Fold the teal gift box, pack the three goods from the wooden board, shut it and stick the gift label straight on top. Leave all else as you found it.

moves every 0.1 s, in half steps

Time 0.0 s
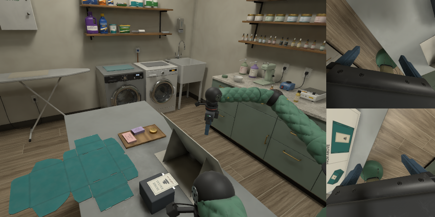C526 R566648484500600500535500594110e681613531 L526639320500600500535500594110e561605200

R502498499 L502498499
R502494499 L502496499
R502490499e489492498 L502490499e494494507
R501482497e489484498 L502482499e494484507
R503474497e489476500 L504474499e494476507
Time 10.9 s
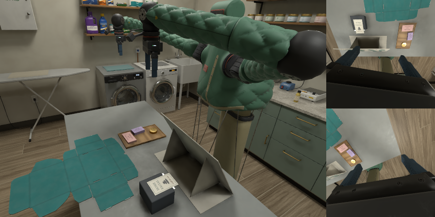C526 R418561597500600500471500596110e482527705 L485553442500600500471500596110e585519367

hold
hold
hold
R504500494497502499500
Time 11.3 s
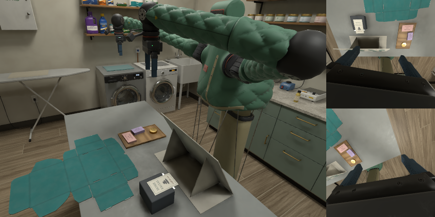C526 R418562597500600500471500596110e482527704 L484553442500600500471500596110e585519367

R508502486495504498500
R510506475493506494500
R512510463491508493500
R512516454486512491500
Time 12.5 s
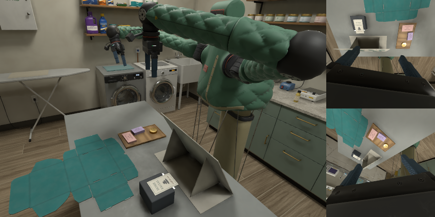C526 R428572556531585457524537590110e470532693 L484553442500600500471500596110e585519367

R533506386477546445500e458530452
R531500385479548440500e456536448
R526500383481552434500e459538449
R518498381485556427500e457546444
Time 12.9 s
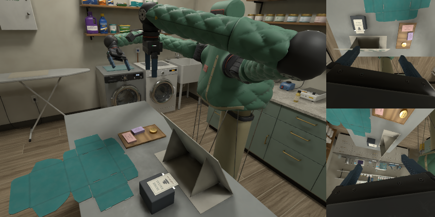C526 R433573532544560433567527569110e463537685 L484553442500600500471500596110e585519367

R508494383487556417500e459548445
R498496385491556409500
R487502389496556405500
R477510391499558397500
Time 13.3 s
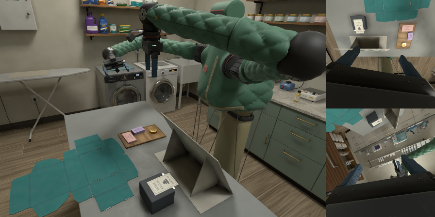C526 R432574508541528413590475535110e456546675 L484553441500600500471500596110e585519367

R466522402502556394500
R458538407506556388500
R451556412508554383500
R449574419511554378500
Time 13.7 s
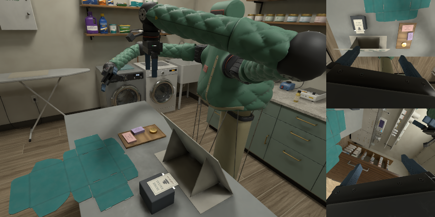C526 R422583488518507402550413503110e450559664 L485553441500600500471500596110e585519367

R452592426512554375500
R458594435514552381500
R467588442515548385500
R476574449516546391500
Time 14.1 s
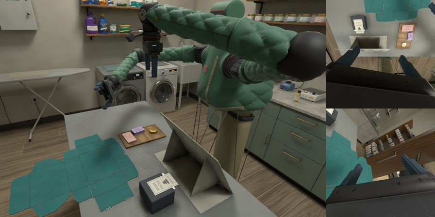C526 R414602474491514401466407490110e446572652 L484553441500600500471500596110e585519367

R488560458517542401500
R498556462520542407500e482490432
R506556470523542410500e484484436
R515560477526544413500e484482431
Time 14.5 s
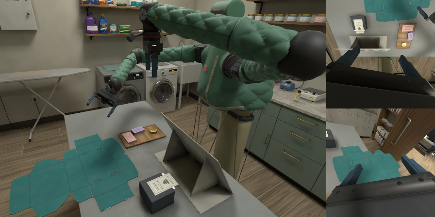C526 R413615466479538410413450499110e443572641 L485553441500600500471500596110e585519367

R524564484530546416500e484472431
R528562496534546421500e486472430
R529560508535544429500e490480440
R524558518536542439500e492490447
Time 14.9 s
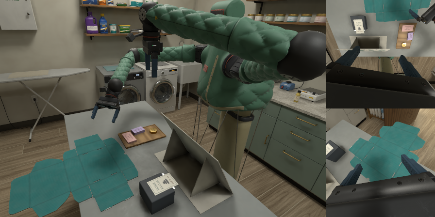C526 R418628466482568429403500525110e441568630 L484553441500600500471500596110e585519367

R513552529536540454500e495506455
R504546537536536465500e497518460
R499542543535534469500e499524464
R499536543533530474500e499520470
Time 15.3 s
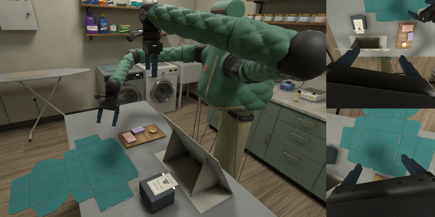C526 R419638473487587452415515551110e440570625 L484553441500600500471500596110e585518367

R500532545530528478500e500524472
R504528544529528480500e501526474
R507520540527526481500e501520474
R508518538526522484500e501518474
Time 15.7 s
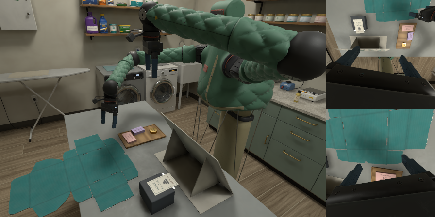C526 R419644481493596472429515569110e440573622 L485553441500600500471500596110e585519367

R507512536525518486500e501520476
R510510532523518487500e501520476
R509506529519516488500e501520476
R508504527515514490500e501516480
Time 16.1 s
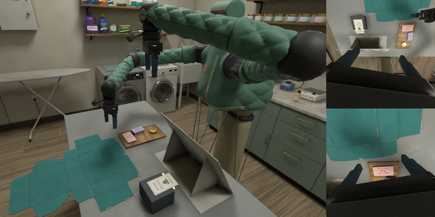C526 R421647487499599487439510579110e440575619 L485553441500600500471500596110e585518367

R507502523514510492500e501514480
R507500519512508493500e501512480
R508500514509506495500e501512480
R504498511506504498500e501510487
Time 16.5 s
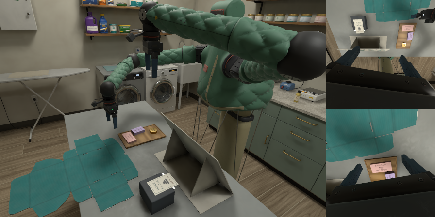C526 R422647490503600494444507583110e440577618 L485553441500600500471500596110e585519367

hold
hold
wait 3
R502494506
hold
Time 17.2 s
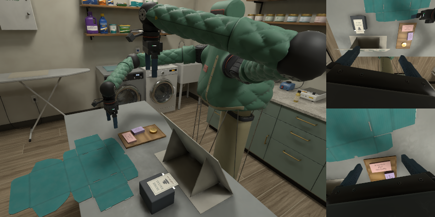C526 R422647491503600495444506583110e441577618 L484553441500600500471500596110e585518367

R501496504500502500500
hold
hold
R501504502 L492540497500496500500
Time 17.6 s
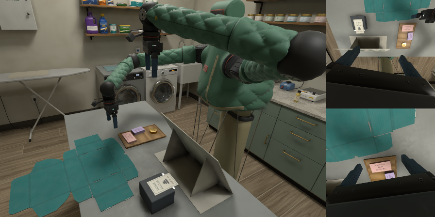C526 R422647491503600495445506583110e441577618 L484554441500600500471500596110e585518367

R498510501 L483584489501492502500
R497514499 L479608485503490501500e486540492
R497514497500500500497 L479602485503492501497
R497514499 L480606486501492502500
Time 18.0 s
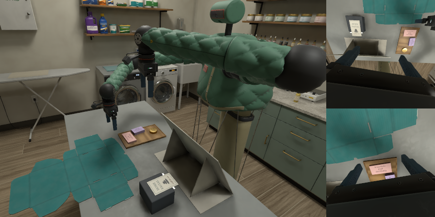C526 R421650490503600495445506583110e441578617 L480573438500600502466498594110e584526366

R498514501500500500496 L480604488501490502495
R498512501 L480604488501490502500e479538495
R497512499 L480602488501492502500e476532499
R496512500 L480604486501492502500e474534499
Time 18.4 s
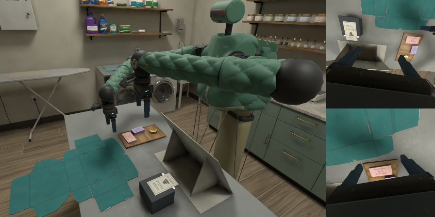C526 R420654489503600495445506583106e441580616 L475598435499600503459497591105e582533364

R496514500 L480606486501490502500e468536501
R496514500 L480602486501490502500
R497514499500500500497 L478602487503490501497
R497514499 L480602486503490501500
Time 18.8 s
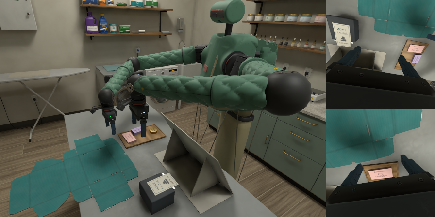C526 R419657489504600495445506583106e441582615 L470621431499600504452496588103e578541364

R497514499 L479604485501492502500e462534506
R498514501 L480602486501492504500
R498514501498500501495 L478600487501490504500
R497512499 L480600486501490502500
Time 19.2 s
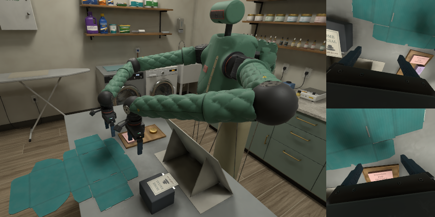C526 R419661488503600495445506583106e442584614 L465643428497600505447494585102e573548365

R497512499e502508478 L479604485501492502500e451540512
R496512500 L476604483501496502497
R496512500 L475594484498498501497
R500510500 L486558491498500501500
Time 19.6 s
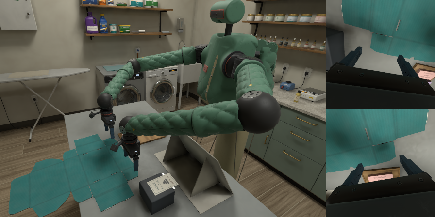C526 R417664488503600495445506583101e442585613 L460664424497600505444494583099e565556367

L495518498
hold
hold
L501496504
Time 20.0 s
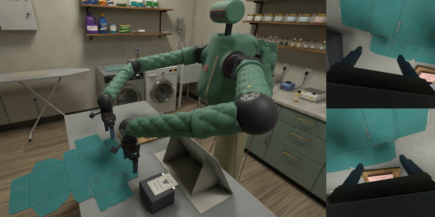C526 R418664488503600495445506583101e442585613 L460664424497600505445494583099e565557367

hold
hold
L501496502
hold
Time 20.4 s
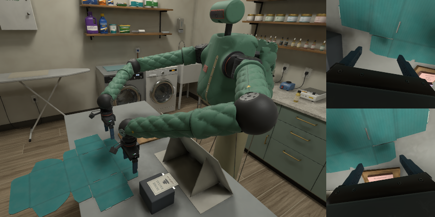C526 R417665487503600495445506583101e442586613 L460665424497600505445494583099e564558367

hold
hold
L501494504
L502492506
hold
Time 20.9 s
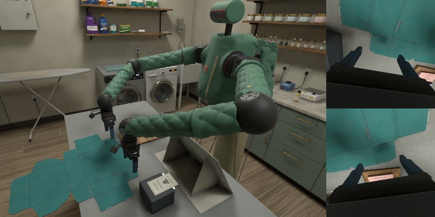C526 R418665487503600495445506583101e442585613 L460664424497600505445494583099e565557367

hold
R499502503 L501502504
R496528506500498500500 L495528510e468514510
R493556509 L491556516500498500500e453526518
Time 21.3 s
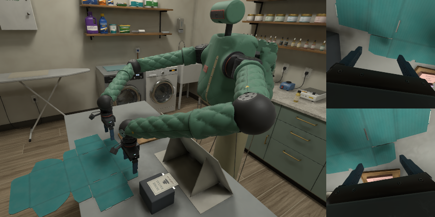C526 R417669488503600495444506583101e442587613 L459668425496600505445494583099e563558367

R494566507e508530482 L492564514e455534517
R497552503e510530475 L495552510e465530514
R503538501 L502538506e473528513
R506524500 L502522506e475520512
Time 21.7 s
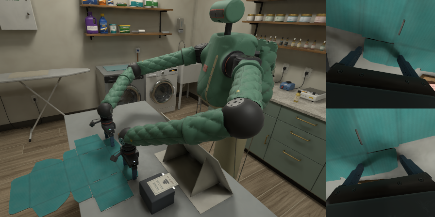C526 R416679488504600495444506583101e443592611 L458679427497600505444494583099e558563369

R509508495 L497510510
R512506491 L494502513
R511498489 L494494513
R508486493497500497497 L495484510
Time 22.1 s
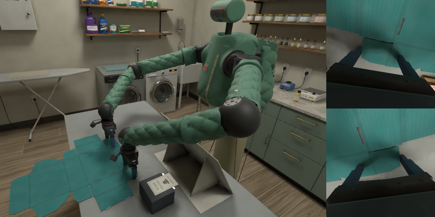C526 R417679487503600496444504583102e444592609 L458679428497600504444495583100e556563370

R508474493 L497470508
R509462495 L493462516
R505468509497502499500 L486468529503502501500
R497478527 L476478544503504501500e452500521
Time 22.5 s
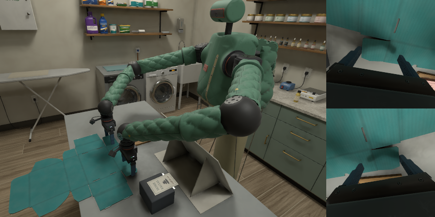C526 R416674489502600496445504583101e443590611 L456674430498600504445496583101e556561370

R491490538497504497500 L469486553503504503500e448500522
R487492539497504497500e500504522 L465490554503504503500
R490492536497504497500 L466488552503504501500e450512526
R491486533497504497500 L467486553503506503500e452512525
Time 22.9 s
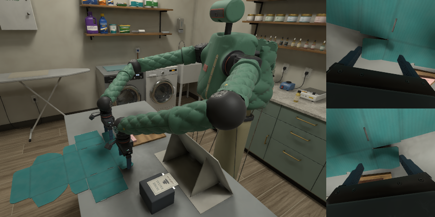C526 R413672497502600496447505585101e443588619 L450671439498600503447496584101e547559374

R495494536497504497500 L475494551
R491492538497504499500 L472492554503504503500
R490488534497504497500 L466488556505504502500
R491490533497504497500 L467490553505506502500
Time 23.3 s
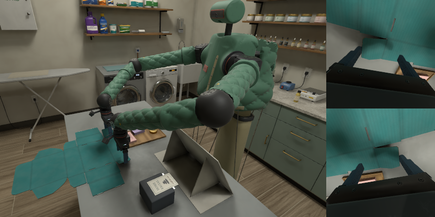C526 R410671505502600496450504586101e443587626 L444670447499600503449497586101e540560379

R502482512 L473482547
R514472486495500498484 L481474540506502504484e474500516
R521472471489500494500 L485474534513500510500e491504505
R522478468480500488465 L484482536522500513464
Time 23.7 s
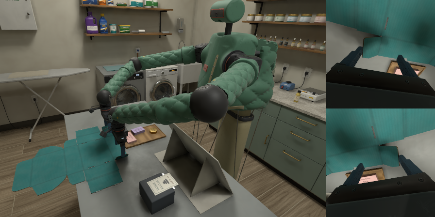C526 R410664505503600494451507587087e443585627 L441664452496600505450494586085e536558381

R525488465472498483500e507532506 L480492542530500516500
R530510456466498479469e512550504 L475512551536502520472
R527532459465500477500e517564511 L479532545538502520500
R526548462465500477485 L480546542538500520485
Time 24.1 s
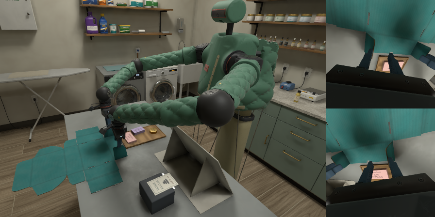C526 R415661497515596474452530583030e444589629 L436661462485596526453470583031e539562379

R524568467463500478500 L485564534538498520500
R521562472464500480500 L486550529534500521500
R521534481474500489500 L494532524524500517500
R520524490 L500524523
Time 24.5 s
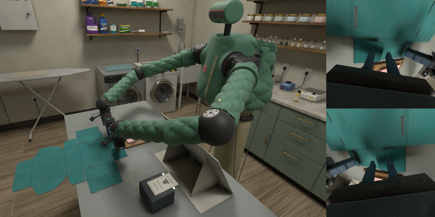C526 R418674491525587457456549575030e449604633 L432673466476587543457450575030e544575377

R513520495 L502520516e477524518
R506520498 L502520510e478516515
hold
R502514499
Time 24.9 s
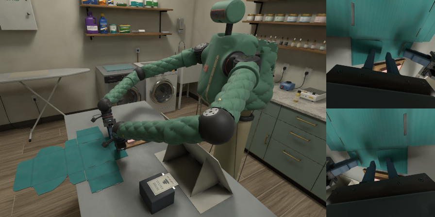C526 R419675491524587457456550575029e450606632 L433675467475587543457450575029e543576378

hold
hold
R501480504510500505503 L507478495491500493503
R498448511519500510507e479448478 L515448483480498486507
R486434529525500516500 L524434467472498483500
